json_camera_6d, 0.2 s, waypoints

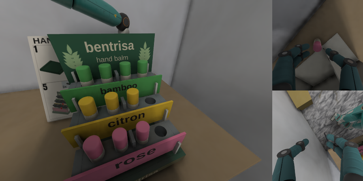R 400 94 -237, 0 84 55, -99 -8 13, 48, tips 0 -33 145, 12 32 146, -12 32 147. L -66 -133 566, 1 84 54, 87 27 -42, 43, tips 0 30 145, 12 -30 146, -12 -29 147. Base. Head 44 33. Camera 291, 0 -84 -55
{"right": {"position": [0.400, 0.094, -0.237], "rotation": [-0.153, 0.543, -0.826, -0.988, -0.083, 0.129], "gripper": 0.048, "thumb": [0.000, -0.033, 0.145], "index": [0.012, 0.032, 0.146], "middle": [-0.012, 0.032, 0.147]}, "left": {"position": [-0.066, -0.133, 0.566], "rotation": [0.496, -0.474, 0.727, 0.868, 0.266, -0.419], "gripper": 0.043, "thumb": [0.000, 0.030, 0.145], "index": [0.012, -0.030, 0.146], "middle": [-0.012, -0.029, 0.147]}, "base": [0.000, 0.000, 0.000], "head": [0.767, 0.580]}

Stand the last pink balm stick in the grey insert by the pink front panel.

{"right": {"position": [0.400, 0.094, -0.237], "rotation": [-0.153, 0.543, -0.826, -0.988, -0.083, 0.129], "gripper": 0.048, "thumb": [0.000, -0.033, 0.145], "index": [0.012, 0.033, 0.146], "middle": [-0.012, 0.032, 0.147]}, "left": {"position": [-0.067, -0.116, 0.577], "rotation": [0.496, -0.475, 0.727, 0.868, 0.266, -0.419], "gripper": 0.035, "thumb": [0.000, 0.026, 0.145], "index": [0.012, -0.025, 0.146], "middle": [-0.012, -0.024, 0.147]}, "base": [0.000, 0.000, 0.000], "head": [0.765, 0.580]}
